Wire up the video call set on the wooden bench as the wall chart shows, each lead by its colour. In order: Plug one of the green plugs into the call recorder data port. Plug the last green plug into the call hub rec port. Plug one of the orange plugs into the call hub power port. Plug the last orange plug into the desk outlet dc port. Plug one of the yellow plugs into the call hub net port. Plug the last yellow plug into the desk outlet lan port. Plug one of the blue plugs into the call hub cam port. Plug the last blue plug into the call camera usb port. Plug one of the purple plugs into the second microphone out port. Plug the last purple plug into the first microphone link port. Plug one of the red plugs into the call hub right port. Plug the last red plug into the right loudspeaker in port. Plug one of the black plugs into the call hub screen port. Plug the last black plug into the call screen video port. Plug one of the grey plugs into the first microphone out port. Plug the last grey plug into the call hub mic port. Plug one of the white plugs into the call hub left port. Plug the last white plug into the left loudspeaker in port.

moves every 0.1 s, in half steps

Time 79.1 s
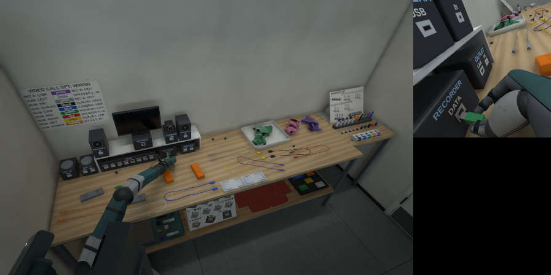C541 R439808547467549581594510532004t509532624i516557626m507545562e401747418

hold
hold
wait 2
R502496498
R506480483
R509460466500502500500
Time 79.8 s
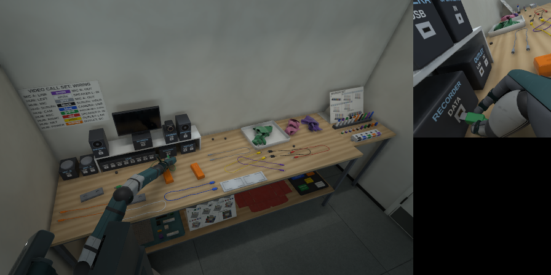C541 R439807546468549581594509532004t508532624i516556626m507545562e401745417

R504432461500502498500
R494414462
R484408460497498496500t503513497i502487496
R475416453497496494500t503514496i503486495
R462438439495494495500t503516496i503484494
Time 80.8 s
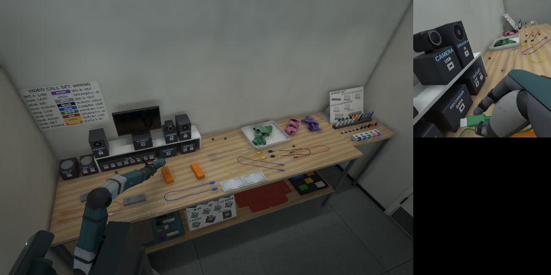C541 R425782513468554578593502537000t503534623i516553625m507545562e390709389

R450546427495494495500
R458566440497494496500
R467584456498496498500
R474592474498496498500t512519495
R482588491t512516496i502487495
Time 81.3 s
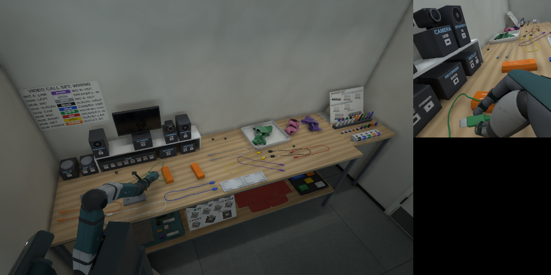C541 R415799498466557575591500541000t503534623i517553625m507545562e389708387

R490576502t511511498i501492497
R493554507500498500500t511509499i501494498
R494534511t510510498
R494524513500498500500t507510498
R494520513i501490497
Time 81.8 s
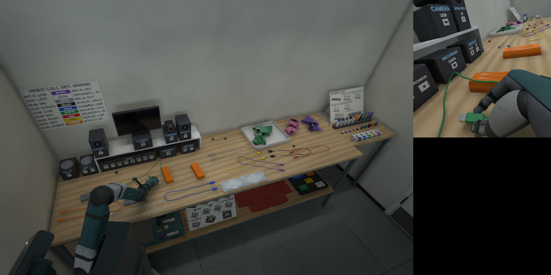C541 R413813500465557574590500543003t508533624i517556626m507545562e391715396

R494520513500498500500
R494518513
R497512509
R498508502t501512497i501487495
Rt500513496i501485494
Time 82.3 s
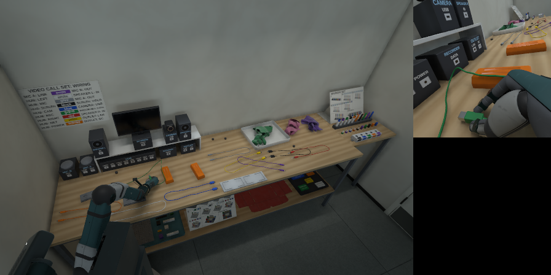C541 R412816502464557574590500544003t511533624i517557627m507545562e391717399

Rt500515495i502483493
R500500500500500500500t500516495i503481493
hold
Rt500516495i502482493
Ri500484493
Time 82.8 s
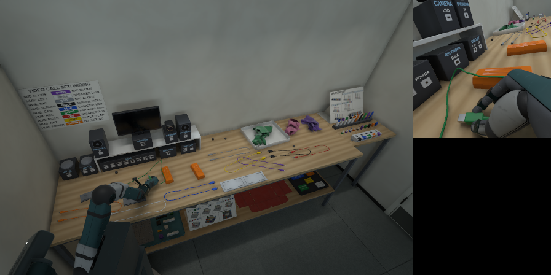C541 R412815502464557574590500544002t509534624i519556626m507545562e391717399

R500500500
hold
hold
hold
hold
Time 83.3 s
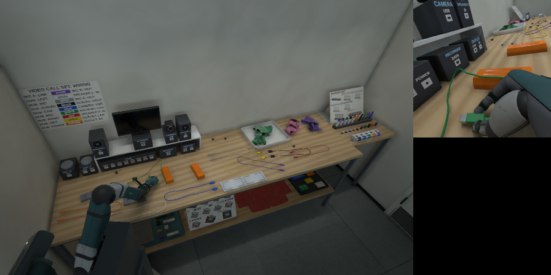C541 R412815503464557574590500544002t507533624i516556626m507545562e391717399

Rt501507498i501492497
Rt500499500i500501500
Rt500498500i500502500
Rt500496500i500504500
Rt502493500i499507499m500499503
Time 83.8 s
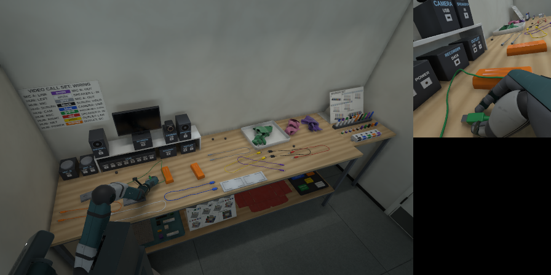C541 R412815502464557574590500544005t508532624i516560626m507545562e391717399

Rt505493500i499507499m500499504
Rt506494500i499504499m499499508
Rt505500500i500501500m499500505
Rt502503500i500499500
Rm500500502
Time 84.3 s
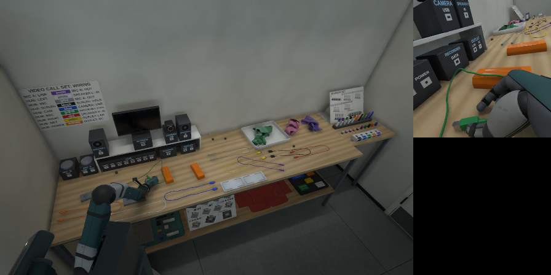C541 R412815502464557574590500544012t515527624i515566625m506544569e391717399

R500502500m500500502
R502508498t500502500m500500502
R502510498498500500500m500500502
Rm500500502
Rm500500502
Rm500500502
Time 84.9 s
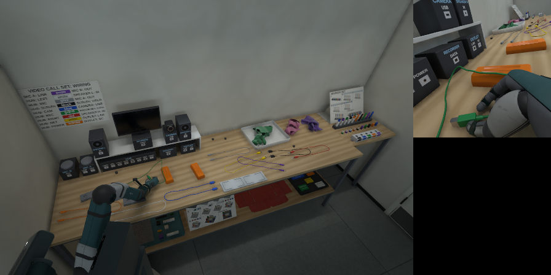C541 R412817502464557574590500544010t515529624i515565625m506543574e391718400

hold
Rt500503500i500496500
hold
Rt500504500i501496500
Ri500495500
Rt499503500i500496500
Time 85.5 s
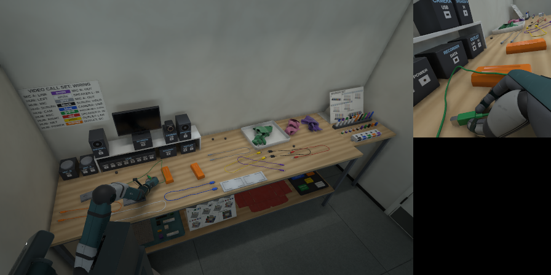C541 R412817502464557574590500544004t516533624i516560625m506543574e391718400

Rt499503500i500495500
Rt499500500i500499500
Rt500505498i501494498m500500499
Rt500511497i502489496m500500497
Rt500508497i501493497
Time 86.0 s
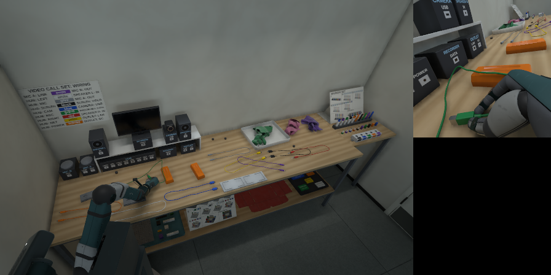C541 R412817502464557574590500544000t516535624i516556625m506543572e391718400

Rt500506498i501494498m500500497
Rm500500497
Rt500506499m500500497
Rm500500497
hold
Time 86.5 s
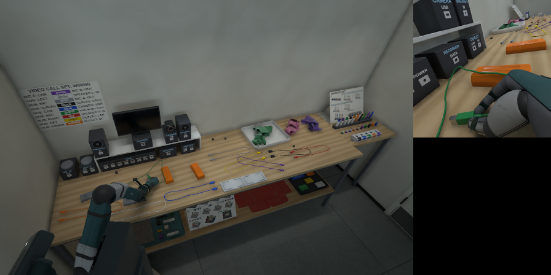C541 R412817502464557574590500544000t516535624i516556625m506543568e391718400

Rm500500497
hold
R502500500
Rm500501498
hold
hold
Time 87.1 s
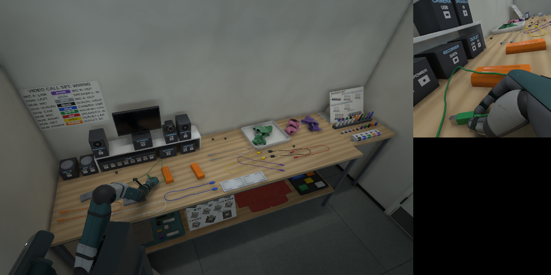C541 R412817502464557574590500544001t516535624i516556625m506544564e391718400

R502480500
R502458500
R500450498
R500458498
R500474500
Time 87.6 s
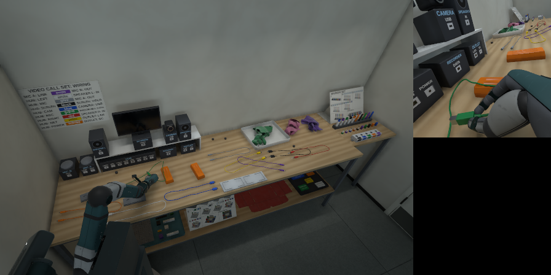C541 R412807502464558574590500544001t516535624i516556625m506545564e390713394

hold
hold
hold
R491508481
R480518463
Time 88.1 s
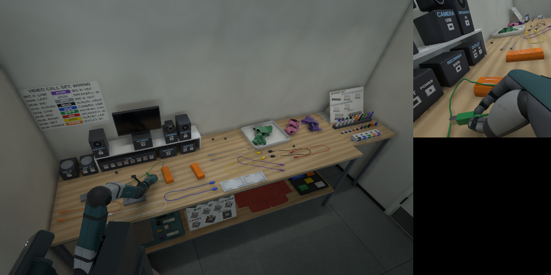C541 R412807500464558573590500544001t516535624i516556625m506545564e389712393

R474522449502498500500
R474524449
R476526461500498500500
R481524479t500507498i501493498m500500499
R487522496500498500500
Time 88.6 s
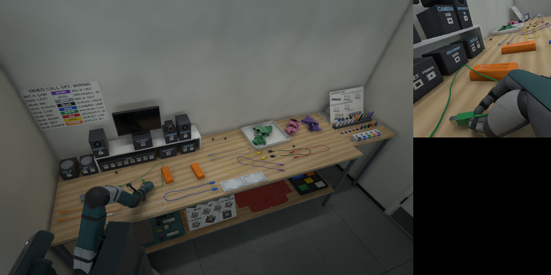C541 R406814490463557573589500545001t515535624i516556625m507545564e388711392

R493520505500498500500
R495512507
hold
R500500500
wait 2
Rt500503499i500498499m500500502
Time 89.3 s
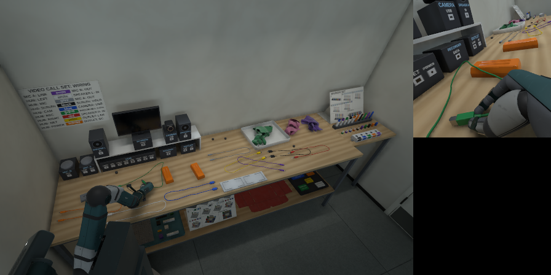C541 R405816491462557573589500546001t515535624i516556625m507545563e388713395

Rt500494500i500508500m500498504
Rt500489500i499514500m500499509
Rt500488500i499514500
Rt500492500i499508500m500500505
Rt500497500
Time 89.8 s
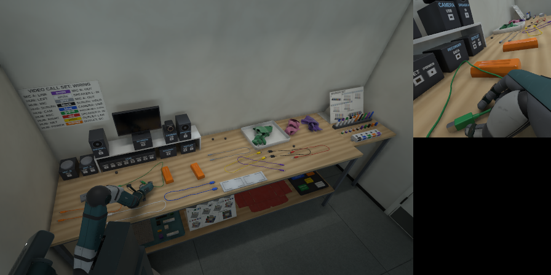C541 R405816491462557573589500546017t515524624i515570625m507543572e388713395

Rm500500502
hold
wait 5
R500496498
R503474491
R509452480498502500500
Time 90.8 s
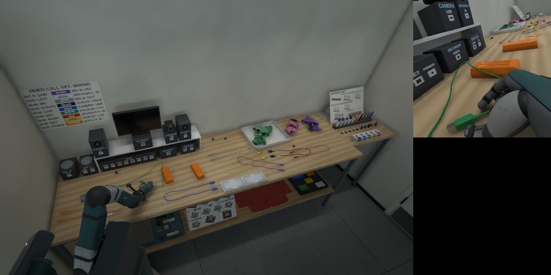C541 R405814490463557573589500546020t515523624i515571625m507543574e388712393

R525448450498508500500
R537458424500512500500
R537470422500512500500
R531478437500510500500
R517488465
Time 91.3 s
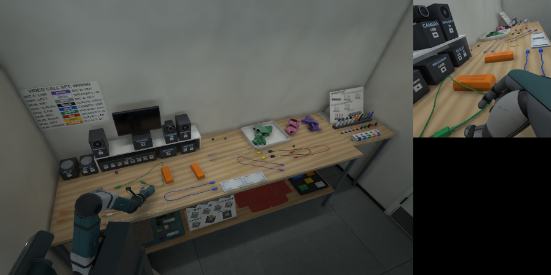C541 R413804474469557576593500538020t515523624i515571625m507543574e387703377

hold
R502502500498500500500
hold
hold
R494500513491492491500
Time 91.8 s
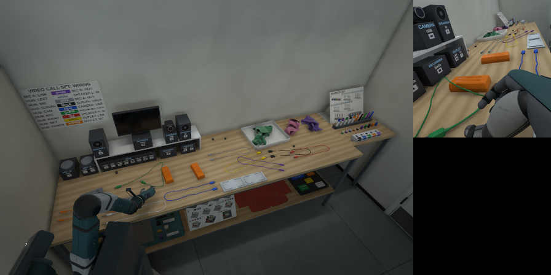C541 R414804472470558576593500537020t515523624i515571625m507543574e386702376

R488502526481482483500t500505499i500496499m500500499
R484504531477478479500t500502500i500498500m499500500
R482506531477478479500t501505499i501495499m500500499
R482504531477476479500t501510498i502490498m500500497
R482504531477476479500t500502500i500498500m500501500
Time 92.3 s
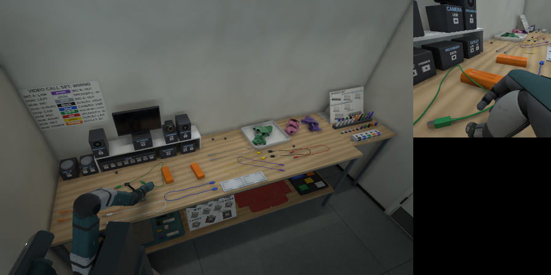C541 R410806479469576557584493554011t516529623i516565624m506543573e385703377

R482504531477474479500t500505499i500495499m500500499
R482506531479474481500t499494502i499506502m500500502
R482506531479474481500m500500502
R480504531479474483500
R480506531479474483500
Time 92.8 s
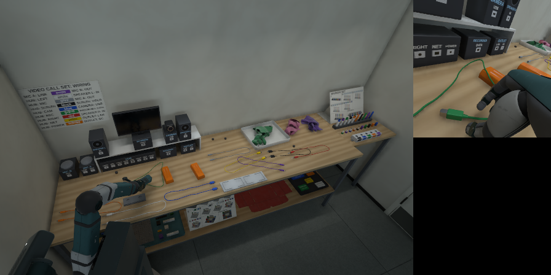C541 R406808486474591533567493574015t515526625i516568626m506543574e385705382

R480506531481472483500t500499500
R480506531481472483500
R482508529481472483500
R486516524484476486500
R489520518491482491500
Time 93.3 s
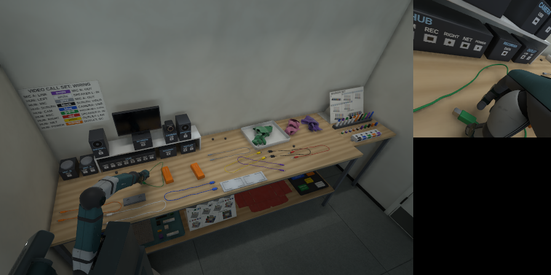C541 R402810493482598512548498588016t515525625i516568626m506544574e385709390

R493526509495492495500
R496526503
R498518500500500500500
hold
hold
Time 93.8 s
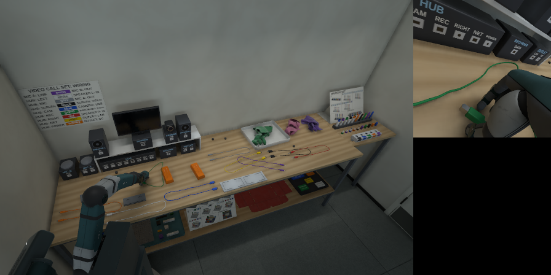C541 R401816494485598508542499591016t515525625i516568626m506544574e385712394

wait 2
Rt500506500i500494500
hold
Rt500506500i500494500
Rt500505500i500494500
Rt500505500i500494500
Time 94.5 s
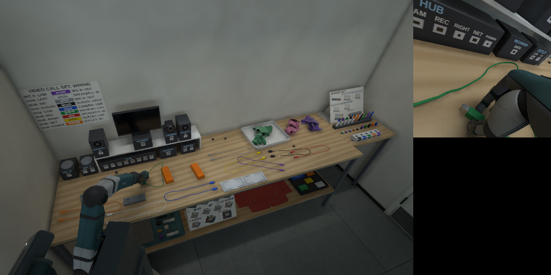C541 R401816494485598508542499591006t515532625i516561626m506544574e385712394

Rt500505500i501493500
Rt500501499i500497499
Rt500506498i501492497m500500499
R500500500t501512496i502487495m500500497
Rt502517494i503484494
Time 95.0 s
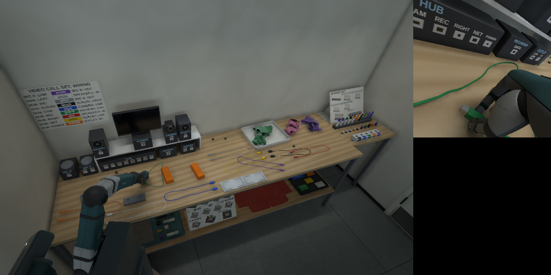C541 R401816494485598508542499591002t515533624i516557626m506544574e385712394

Ri503485494m500500497
Rm500500497
Rm500500497
Rm500500497
hold
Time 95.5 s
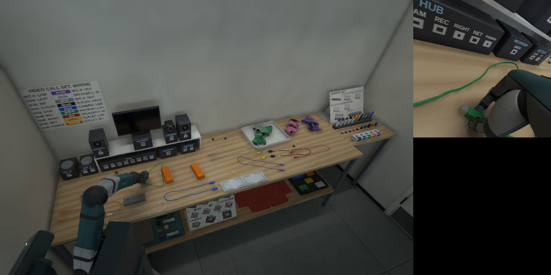C541 R401816494485598508542499591001t515535624i517557626m506544568e385712394

Rm500500497
hold
Rm500500497
hold
R500496500m500501498
R500478500
R500460500
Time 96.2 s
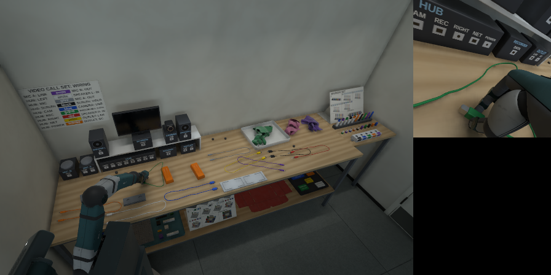C541 R401814494485598508542499591001t515535624i517557626m507545564e385711393

R500452498
R500458500
R500474500
hold
Rt503516495m500500499
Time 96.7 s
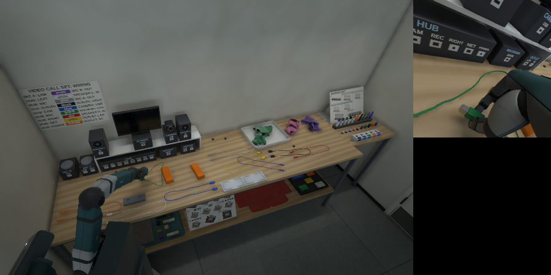C541 R401805494485598508542499591001t515535624i517557626m507545564e384708389

hold
R500496502
R504472501503506504500
R509448503507516509500
R519444503515526516500
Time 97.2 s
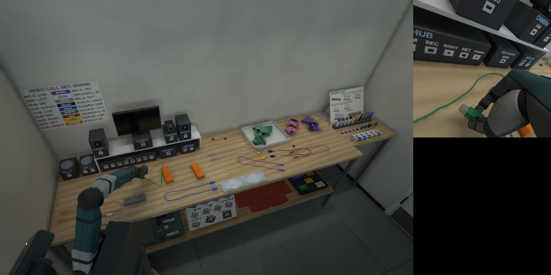C541 R401800495482598511547499588001t516535624i517557626m507545563e384707386

R526454508517534522500
R528474512518536524500
R530492512520534523500
R532506511520532523500
R532516511520532523500
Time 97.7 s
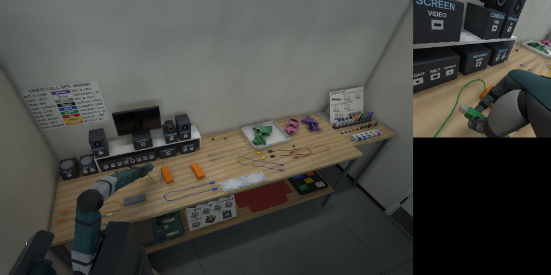C541 R407793498470590533570497571001t516535624i517557626m507545563e385706384

R526536510517526520500
R520556511512518512500
R507570509507508507500
R500570510
R495552509
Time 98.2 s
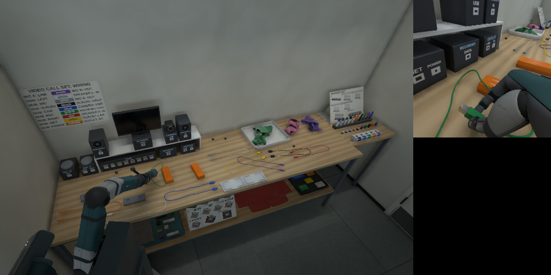C541 R411808502466581547581500558001t516535624i517557626m507545563e389711392

R493532509500498500500
R492522511t504516495
R492522511500498500500
R492520511502500502500
R492518511507502503500
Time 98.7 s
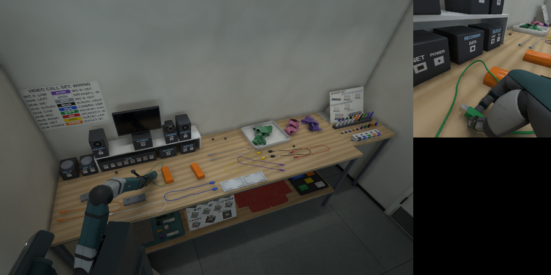C541 R409815505465581547581501559001t517535624i517557626m507545563e389715397

R493512509518510509500
R493510507527516518500
R493508507534518521500
R493508507536516521500
R493510507533514519500
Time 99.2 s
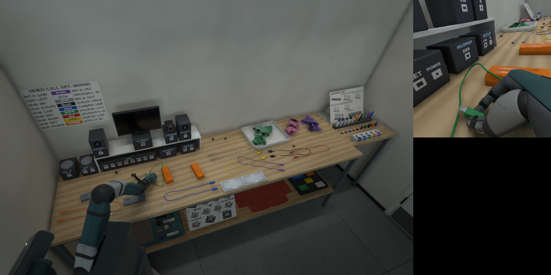C541 R408816508462564566587499550001t518535625i517557625m507545563e389719401

R493508505529510516500t500516494
R497504505518506509500
hold
hold
hold
